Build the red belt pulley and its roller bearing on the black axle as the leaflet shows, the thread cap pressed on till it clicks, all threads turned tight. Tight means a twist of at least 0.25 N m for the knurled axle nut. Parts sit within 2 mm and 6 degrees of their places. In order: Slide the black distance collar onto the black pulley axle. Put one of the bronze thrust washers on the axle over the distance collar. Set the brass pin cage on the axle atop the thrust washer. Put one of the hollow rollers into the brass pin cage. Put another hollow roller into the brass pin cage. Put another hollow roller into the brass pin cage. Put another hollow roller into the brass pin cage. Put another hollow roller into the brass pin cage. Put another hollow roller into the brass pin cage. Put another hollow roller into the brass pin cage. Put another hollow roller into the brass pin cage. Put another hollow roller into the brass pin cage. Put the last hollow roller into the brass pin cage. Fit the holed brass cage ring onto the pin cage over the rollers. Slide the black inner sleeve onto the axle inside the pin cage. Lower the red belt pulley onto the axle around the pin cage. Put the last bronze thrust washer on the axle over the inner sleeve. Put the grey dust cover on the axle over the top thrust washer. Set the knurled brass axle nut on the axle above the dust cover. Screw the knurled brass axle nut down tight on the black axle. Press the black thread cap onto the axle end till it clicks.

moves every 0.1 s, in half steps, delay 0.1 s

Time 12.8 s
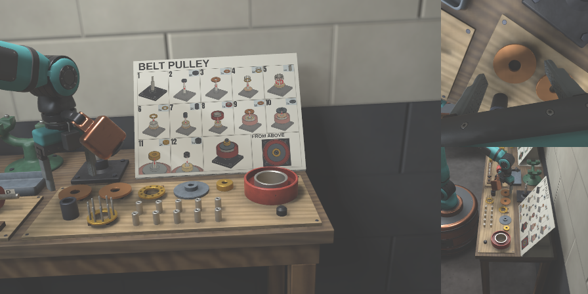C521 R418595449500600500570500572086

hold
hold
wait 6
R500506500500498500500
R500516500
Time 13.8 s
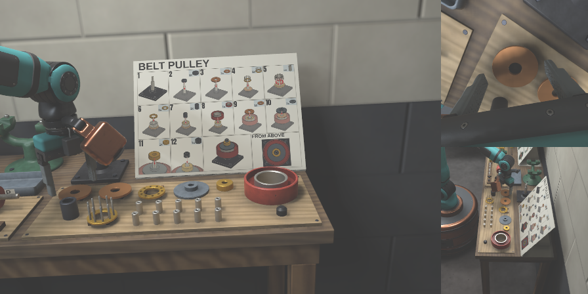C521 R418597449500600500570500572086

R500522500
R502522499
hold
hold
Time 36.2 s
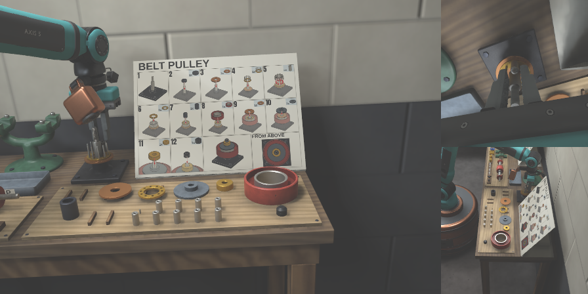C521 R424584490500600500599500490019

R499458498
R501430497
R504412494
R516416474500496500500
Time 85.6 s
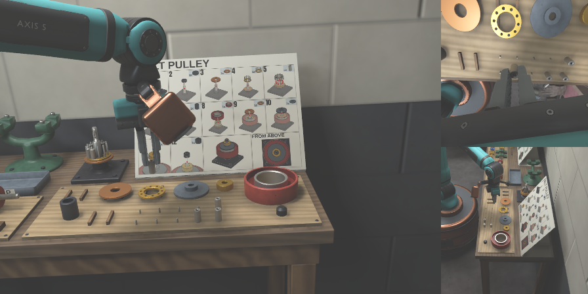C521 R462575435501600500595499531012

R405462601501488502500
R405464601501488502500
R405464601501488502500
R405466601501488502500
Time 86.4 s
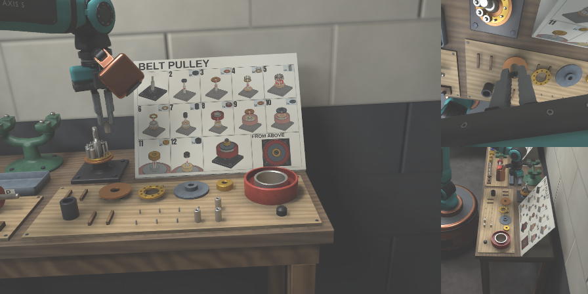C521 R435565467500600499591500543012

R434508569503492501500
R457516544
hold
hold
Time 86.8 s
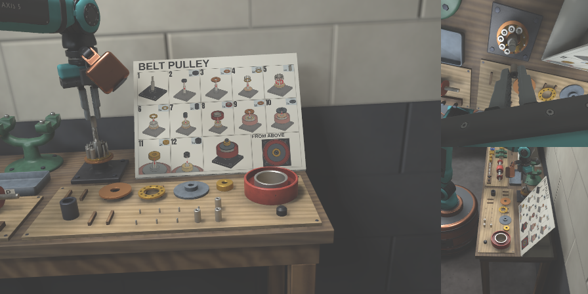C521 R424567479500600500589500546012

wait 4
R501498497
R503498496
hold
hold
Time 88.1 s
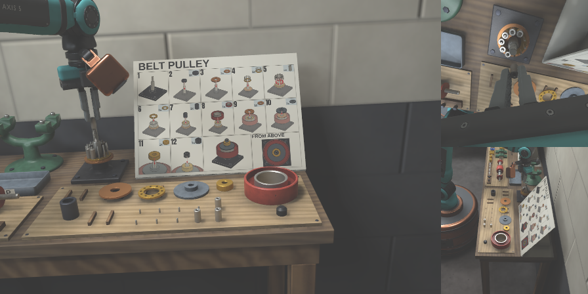C521 R424568479500600500589500546012

R499560498
R498548496
R498536496
R498532496
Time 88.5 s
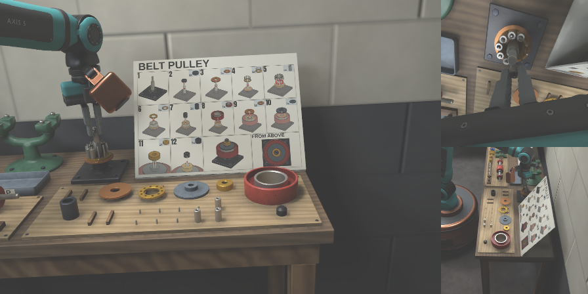C521 R424578479500600500589500546012

R499532498
R499524498
hold
R501502497500500500500
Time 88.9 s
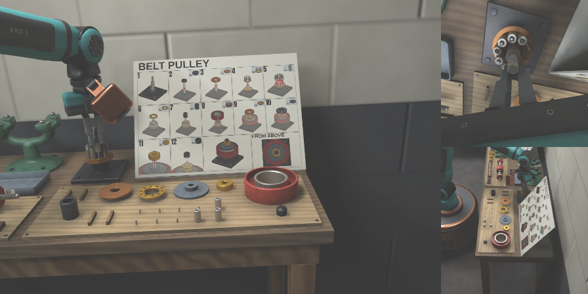C521 R424583479500600500589500546012

R501498497
hold
hold
R499496498500500500510
R499496498500500500508
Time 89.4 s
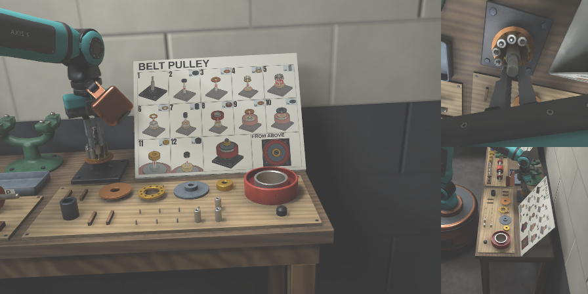C521 R424584479500600500589500546012

hold
hold
R501484497
R501458497
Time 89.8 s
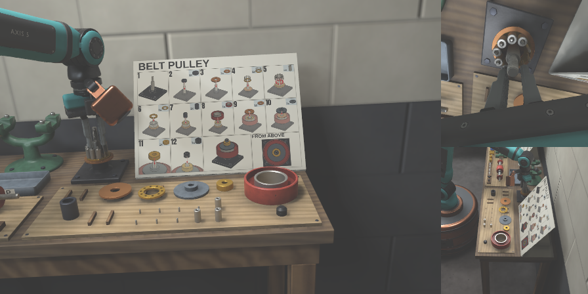C521 R424583479500600500589500546020

R503430496
R504412494
R519418479500498500500
R546440454500492500500
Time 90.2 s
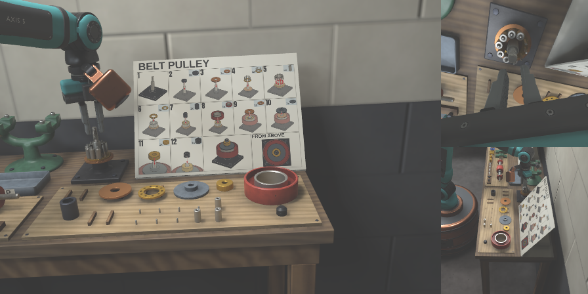C521 R425572478500600500588500547020

R574466429500488500500
R594490410500486500500
R601506402500484500508
R603518401500484500500
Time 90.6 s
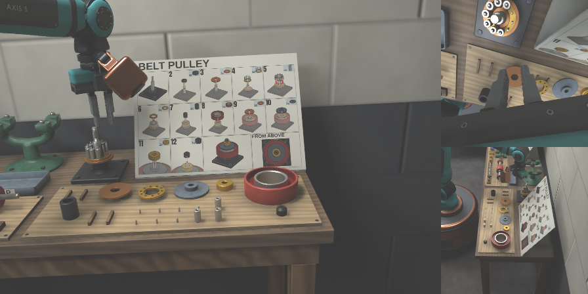C521 R438568466500600500585500553023

R605526401499484498500
R603530401499484498500
R603532401499484498500
R603534401499484498500
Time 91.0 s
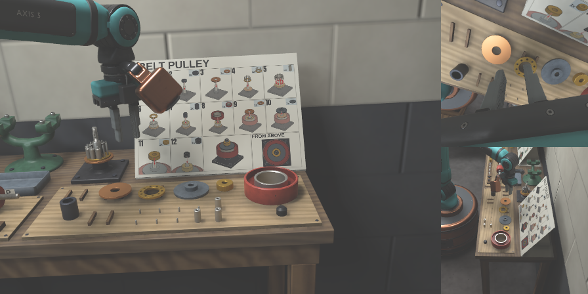C521 R454573450499600500580500561028

R603534401499484498500
R603534401499484498500
R603534401499484498500
R603534401499484498500
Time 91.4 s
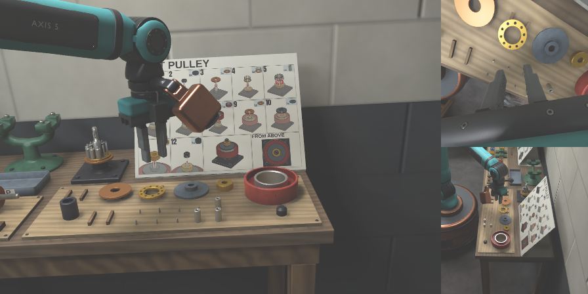C521 R469578436499600500574501567028

R598538406499484498500
R589548415499486498500
R570558434499490498500
R544564458499494498500
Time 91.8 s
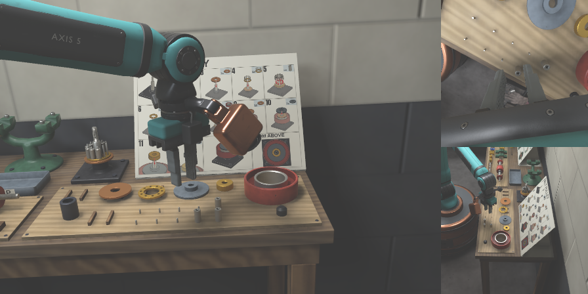C521 R484585421499600500568500573028

R521554479
hold
R501514497
hold
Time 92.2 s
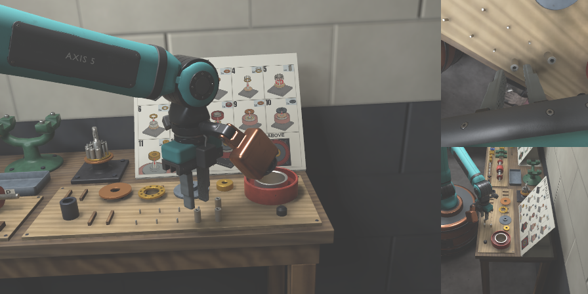C521 R488593417499600500567500574028

hold
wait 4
R496498500
hold
hold
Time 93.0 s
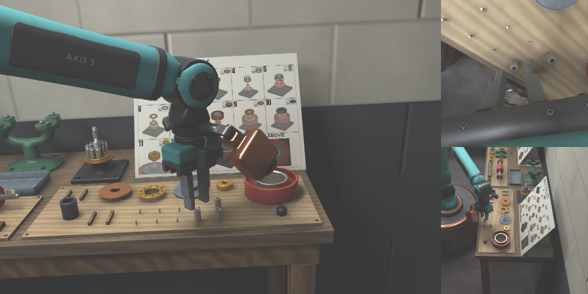C521 R488593417500600500567500574028

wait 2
R498506501
R497516499
R497522499
R497522499
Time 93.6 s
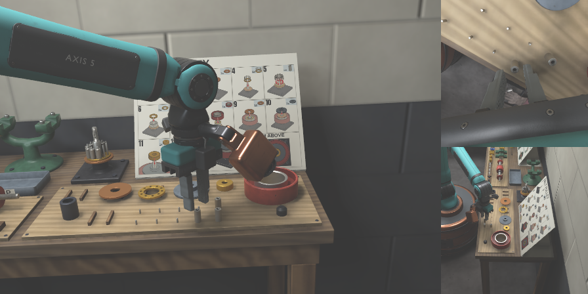C521 R488594418500600500567500574028

R500516500
hold
hold
R497498499
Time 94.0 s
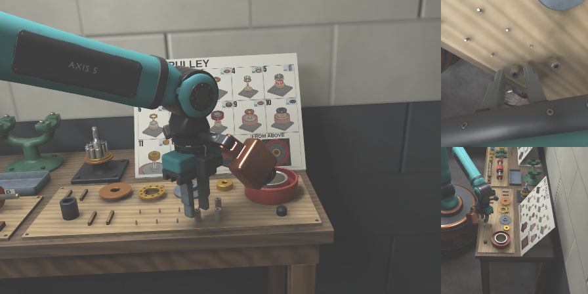C521 R488598418500600500567500574028

hold
hold
R497496499500500500473
hold
hold
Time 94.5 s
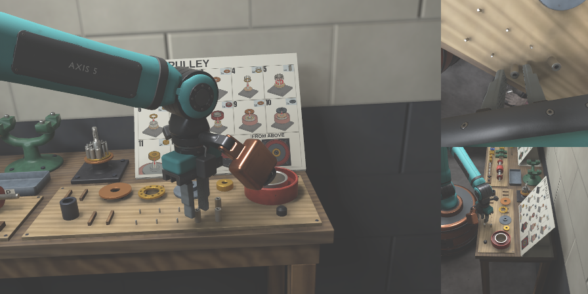C521 R488598418500600500567500574012

hold
R499484498
R499462498
R498436501
R493418504
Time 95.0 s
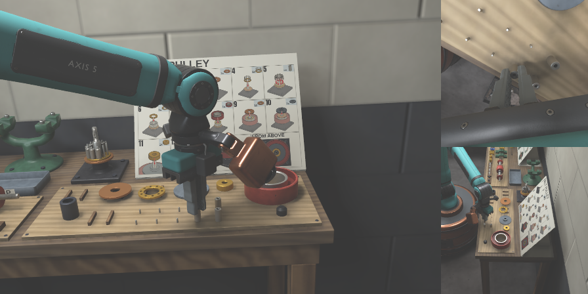C521 R488596418500600500567500574012

R479416517
R459424539
R437438563
R420452581
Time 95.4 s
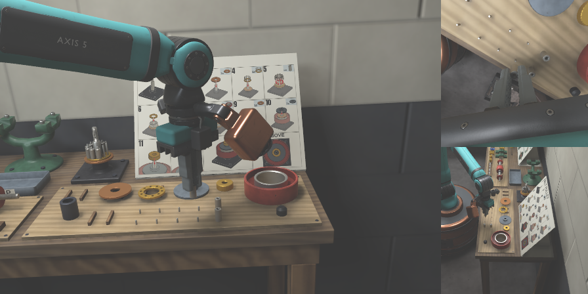C521 R485582421500600500567500574012

R411462590
R405466592
R404468593
R404468593
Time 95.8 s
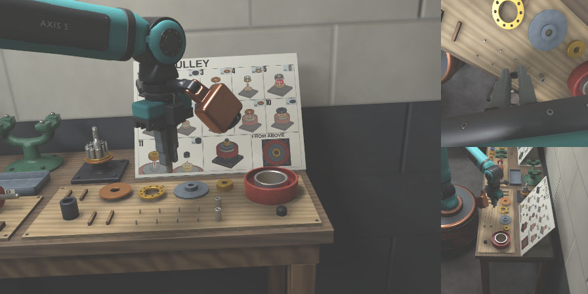C521 R473577434500600499567500574012

R405466592
R405466592
R405468592
R404468595
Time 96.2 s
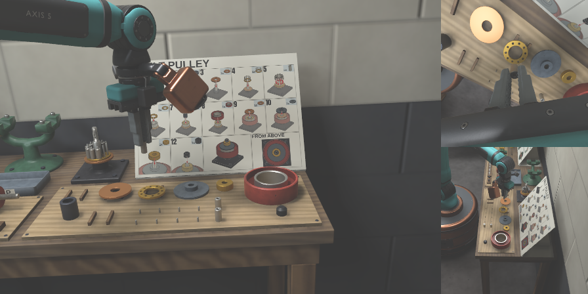C521 R458571449500600499567500574012

R404470595
R404470595
R405476592
R407484591
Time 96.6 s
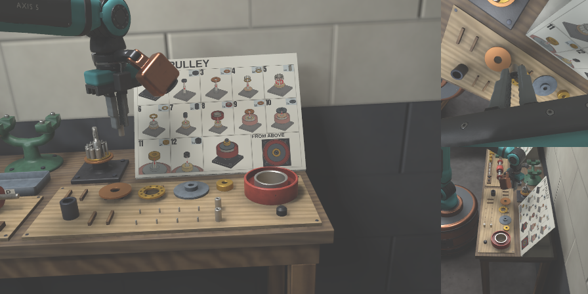C521 R443567464500600499567500574012

R420496581
R437510561
R459516539
hold
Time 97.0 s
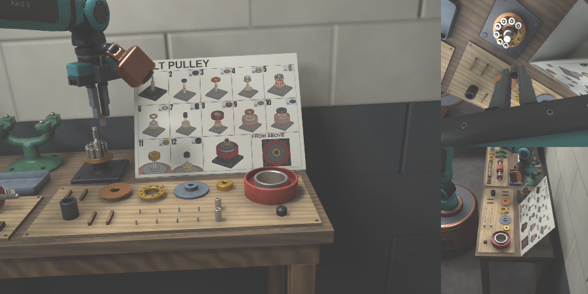C521 R429565478500600499567500574012

hold
hold
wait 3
R503496496
hold
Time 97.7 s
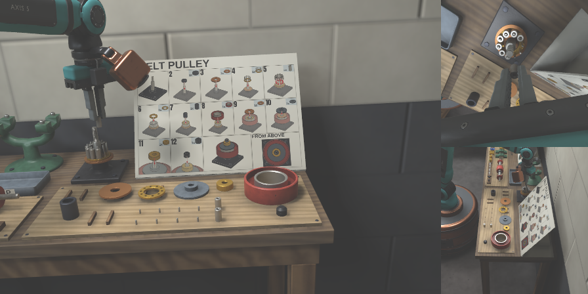C521 R427567481500600500567500574012

hold
hold
hold
R498520496
R498544496
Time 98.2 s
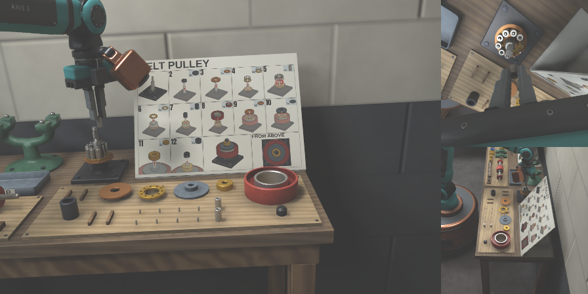C521 R427568481500600500567500574012

R499560498
R501560497
R501548497
R500536496
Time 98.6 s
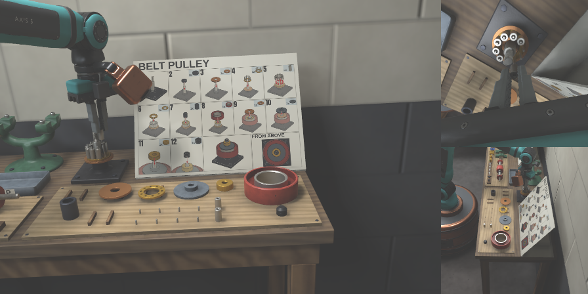C521 R427576481500600500567501574012

R501532497
R501530497
R499524498
R499512498
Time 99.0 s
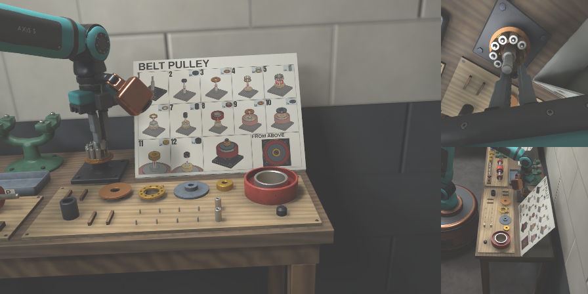C521 R427582481500600500567500574012

R499502498
hold
hold
R501498497502500499510
R501496497502500499507
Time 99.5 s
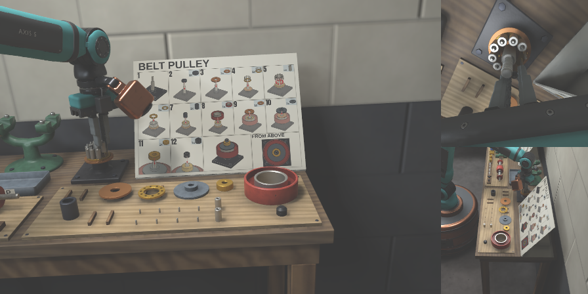C521 R427584481500600500567500574012

hold
R499496498500500500500
R499484498
R499460498
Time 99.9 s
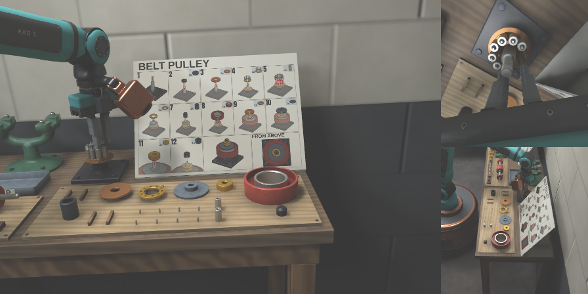C521 R427583481500600500567500574019

R503432496
R504412494
R522416482500496500500
R552436461500488500500
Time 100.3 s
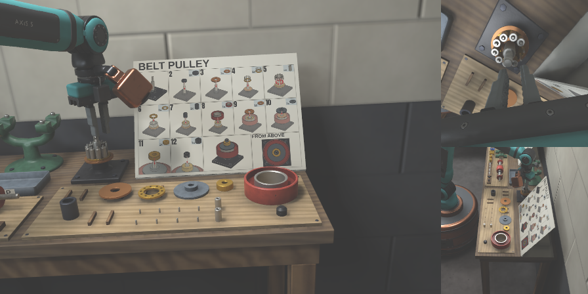C521 R427575481500600500567500574019

R583466438500480500500
R604490421500476500500
R612506415500474500508
R613518414500474500500
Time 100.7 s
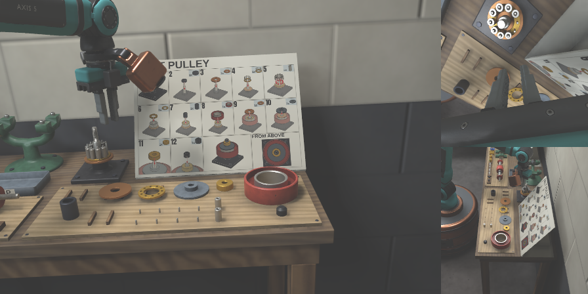C521 R440568471500600500559500581019

R614526416500474500500
R614530416499474498500
R614532416499474498500
R614532416501474497500
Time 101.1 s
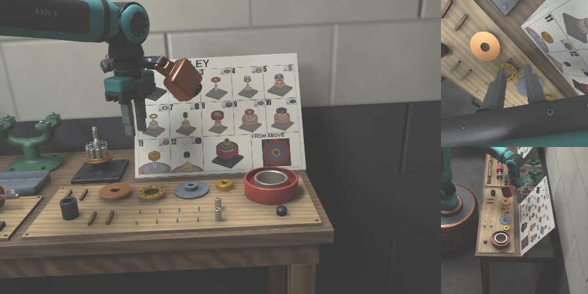C521 R456572459499600500548500588027

R613534414501474497500
R612534415501474497500
R612534415499474498500
R613534417499474498500
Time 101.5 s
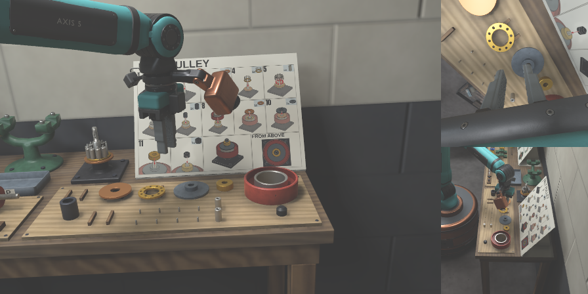C521 R476578444500600501533499594027

R608540421499474498500
R600548427499476498500
R576556442499482498500
R548562462499488498500
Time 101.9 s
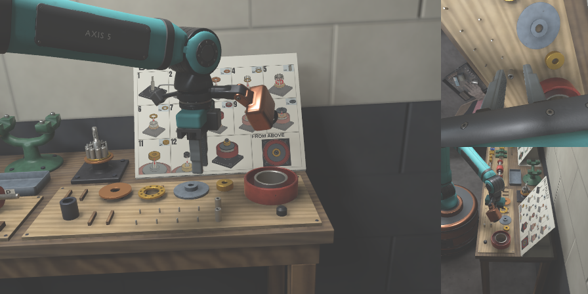C521 R492583433499600501520500598027

R522554482
R506532495
R501512497
hold
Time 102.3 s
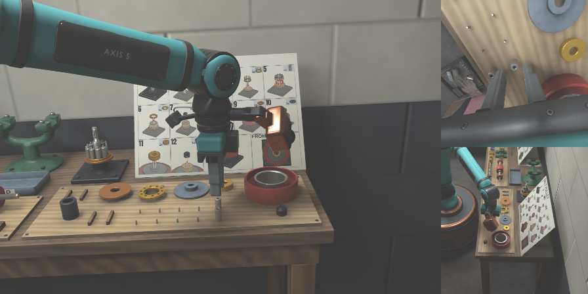C521 R498593428500600500515500599027

hold
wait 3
R496498502
hold
hold
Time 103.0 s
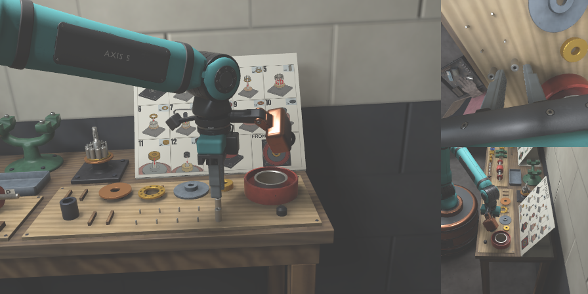C521 R498593428500600500515500599027

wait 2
R497506499
R497516499
R497524499
R498524501
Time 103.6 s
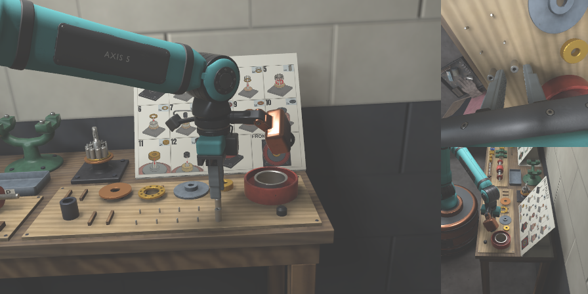C521 R498594428500600500515500599027

hold
hold
R497500499
hold
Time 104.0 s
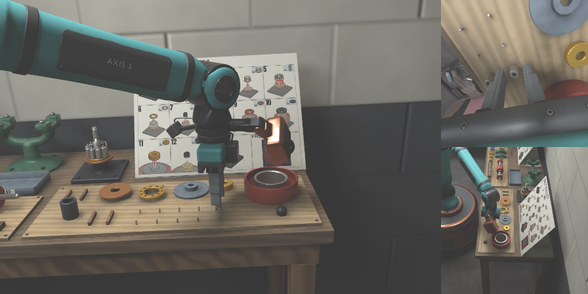C521 R498597428500600500515500599027

hold
R497498499500500500473
hold
hold
hold
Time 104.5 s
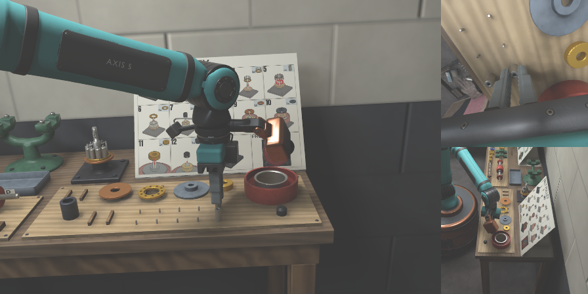C521 R498598428500600500515500599012

R500484500
R500462500
R498434501
R493416504
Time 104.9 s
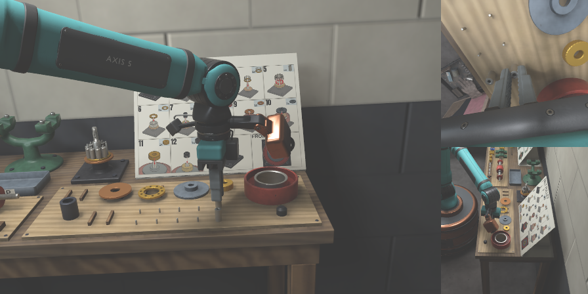C521 R498595428500600500515500599012

R476412514
R452422533
R427438555
R410452570
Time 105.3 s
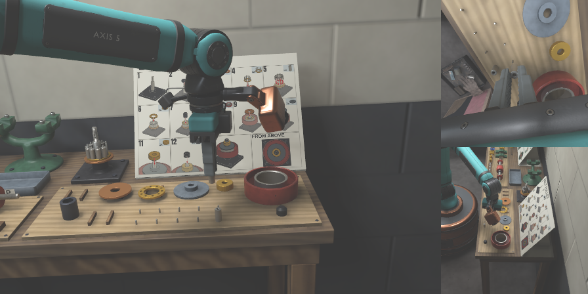C521 R492581433500600500515500599012

R398462578
R393466581
R391466582
R391468582
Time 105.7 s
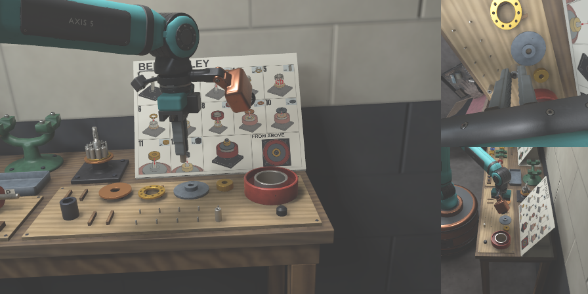C521 R478576444501600500515500599012

R394468582
R394468582501498502500
R394466582
R391466582
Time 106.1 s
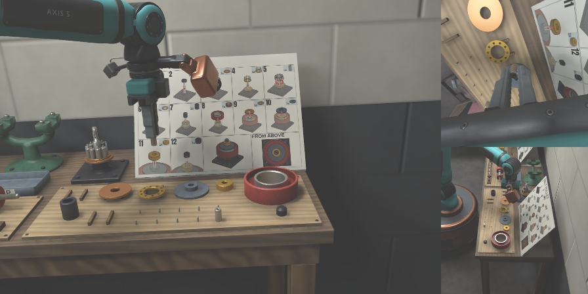C521 R461571458501600500515500599012

R391468582
R391470582
R393476581
R395484580
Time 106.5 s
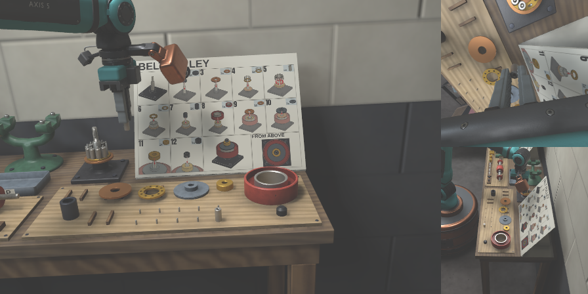C521 R444566471500600500514500599012

R408496571
R429510554
R454514534
R477512516
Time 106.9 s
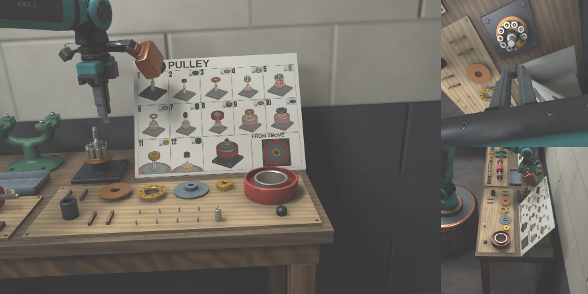C521 R429566484500600500514500599012

hold
hold
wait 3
R502496495
hold
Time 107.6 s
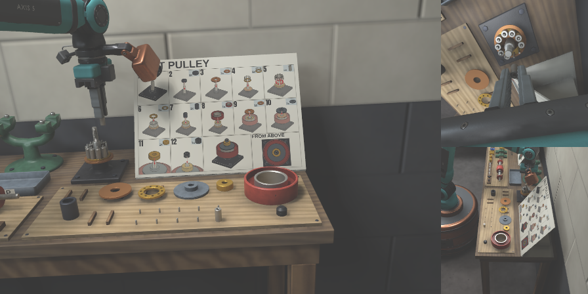C521 R428567485500600500514500599012

R502496495
hold
hold
R501520497
R498544496
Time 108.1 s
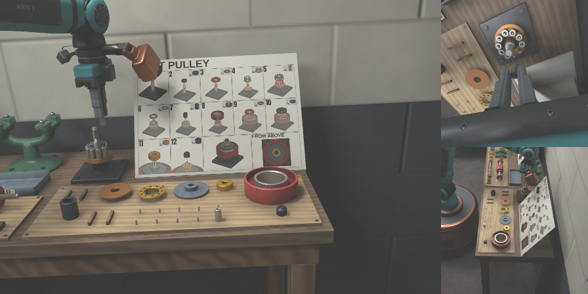C521 R428567484500600500514500599012

R498560496
R498560496
R501546497
R501536497
